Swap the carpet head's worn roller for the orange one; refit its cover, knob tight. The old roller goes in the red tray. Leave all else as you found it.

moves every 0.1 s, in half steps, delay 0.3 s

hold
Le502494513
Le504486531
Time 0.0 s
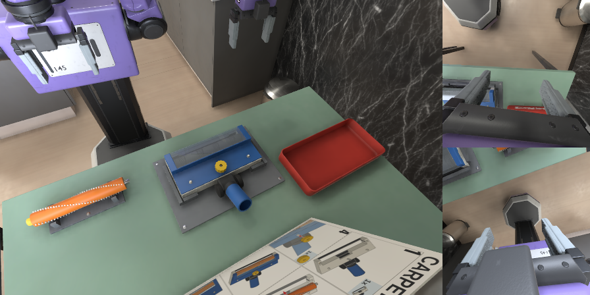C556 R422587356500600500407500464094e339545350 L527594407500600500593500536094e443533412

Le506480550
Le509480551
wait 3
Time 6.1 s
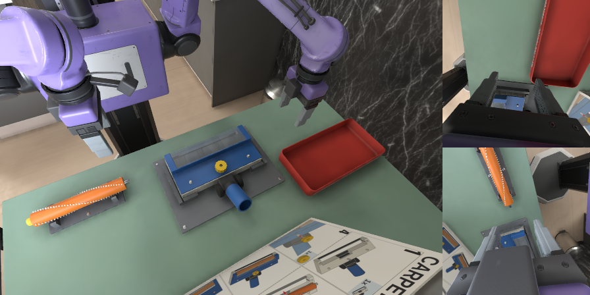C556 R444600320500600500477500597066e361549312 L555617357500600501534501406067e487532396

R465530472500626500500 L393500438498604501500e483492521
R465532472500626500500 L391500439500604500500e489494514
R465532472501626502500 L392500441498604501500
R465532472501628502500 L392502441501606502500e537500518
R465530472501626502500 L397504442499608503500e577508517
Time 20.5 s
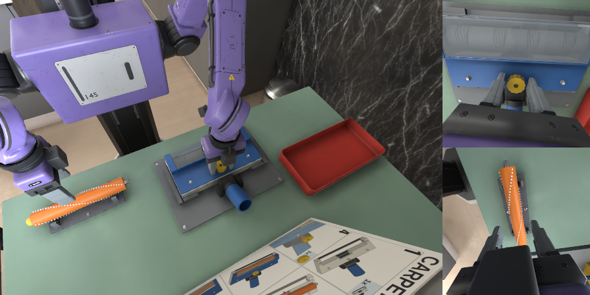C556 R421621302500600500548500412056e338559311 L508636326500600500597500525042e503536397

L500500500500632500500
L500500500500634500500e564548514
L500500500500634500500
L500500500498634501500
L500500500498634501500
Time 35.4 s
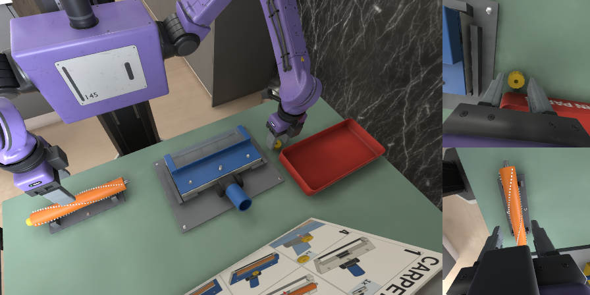C556 R421621302500600500548500412056e338559311 L552641352500600500589500546045e521542417

L431452484500566500500e322424401
L407470477500576500510e302448390
L389486475500584500500e298480392
L389496475500586500504e299512398
L416502482500564500500e348524426
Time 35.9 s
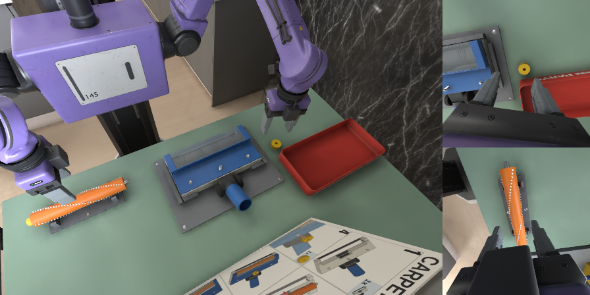C556 R422621302500600500548500412056e338559311 L545624351500600500600500510060e502532413

L455504488498536501500e419522461
L486502498499512503500
hold
hold
hold
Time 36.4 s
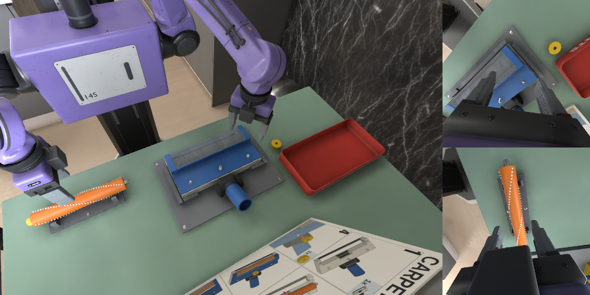C556 R421621301500600500548500412056e338559311 L524622346501600500591499458074e465532394

L497500499
hold
hold
L505496482500506500500e519498498
L507492459500512500500e540496496
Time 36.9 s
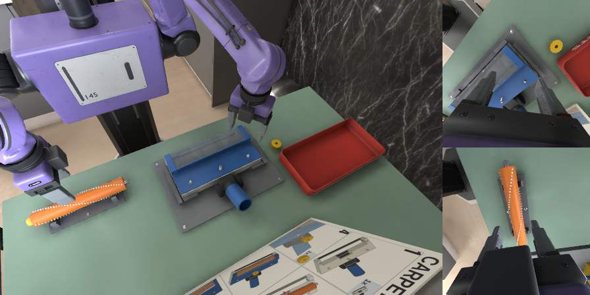C556 R421621302500600500548500412056e338559311 L524622346500600500590500457074e465532394

L513486430500522500500e567498492
L511484415500530500500e565504483
L485488425500544500500
L454494449500552500500
L450498475500540500500e527490525
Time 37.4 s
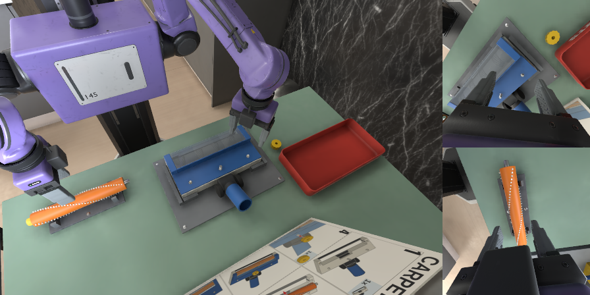C556 R421621302500600500548500412056e338559311 L526621340500600500587500451074e471532393

L472496491499520498500e563486543
Le594490553
Le604500550
Le606510547
Le606520542
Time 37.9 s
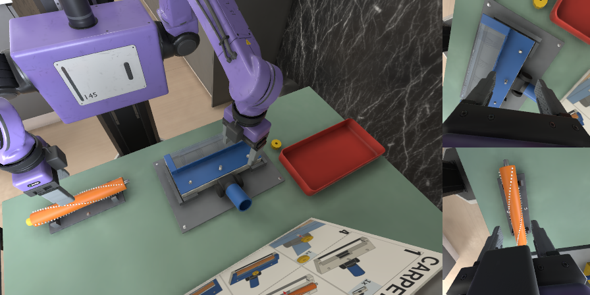C556 R421621302500600500548500412056e338559311 L519619329500600501569500428074e480531395

Le607530538
Le605542534
Le603552531
L500502500e600560524
Le595568519
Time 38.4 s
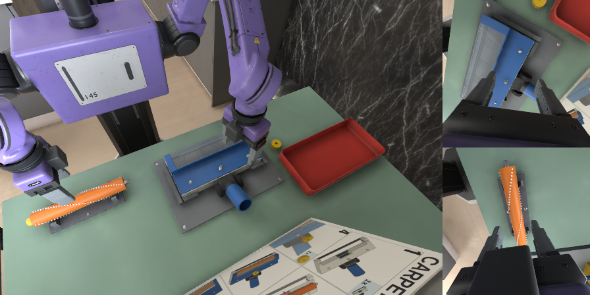C556 R421621302500600500548500412056e338559311 L520619329500600500569500427074e503533406

Le588574513
L500500500e579578509
L494502505500504500500e569578505
L464506522501516502500e549560514
L433512541500526500500e527534520
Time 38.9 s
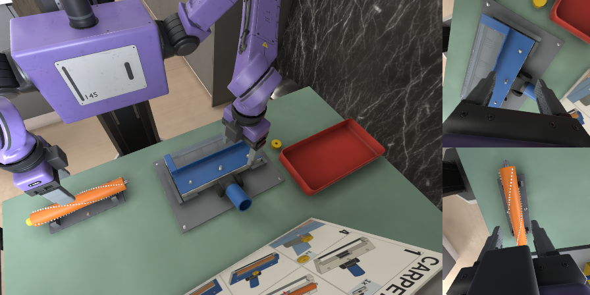C556 R421621302500600500548500412056e338559311 L519619329500600500569500427074e525547411

L414512552500532500500
L414512552500532500500
L432510543501526502500
L453510531501518502500
L475506516501510502500
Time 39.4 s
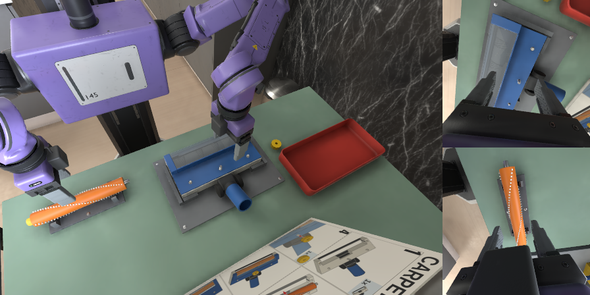C556 R422621302500600500548500412056e338559311 L510621335501600500559499419074e535558415

L487502506
hold
hold
hold
L500522500
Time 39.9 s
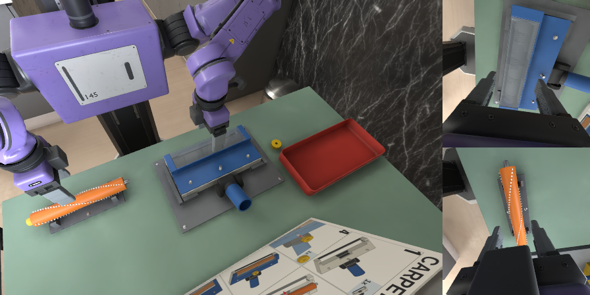C556 R421621302500600500548500412056e338559311 L500622341500600500548500412074e535558417

L498544501
L498558501e514522487
L498558501
L500552500
L500542500
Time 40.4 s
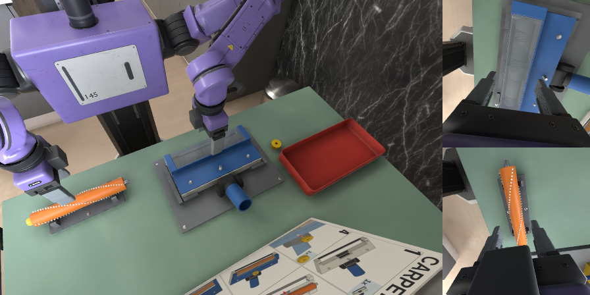C556 R421621302500600500548500412056e338559311 L500627341500600500548500412074e536558416

L500526500
hold
hold
L500500500500498500460
L500500500500498500460
